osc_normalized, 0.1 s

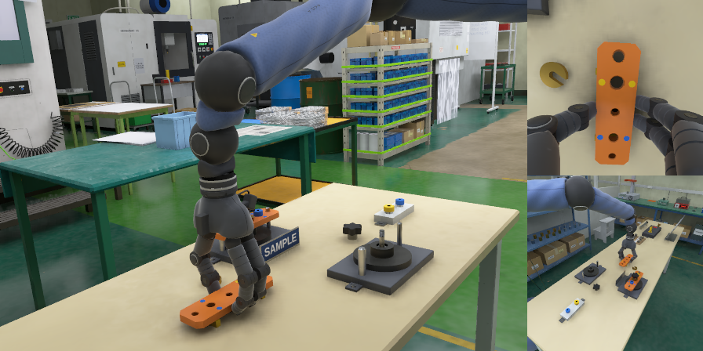R 939 -11 27, -1 0 -100, -78 63 1, 48, tips 0 -36 176, 15 35 178, -15 35 178. Base. Camera 833 729 417, 5 -97 -25, -100 -3 -6

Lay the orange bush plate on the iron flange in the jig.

[-0.003, -0.001, 0.024, 0.001, 0.001, 0.021, 0.57, 0.000, 0.000, 0.000, 0.000, 0.000, 0.000, 0.000, 0.000, 0.000, 0.000, 0.000, 0.000]
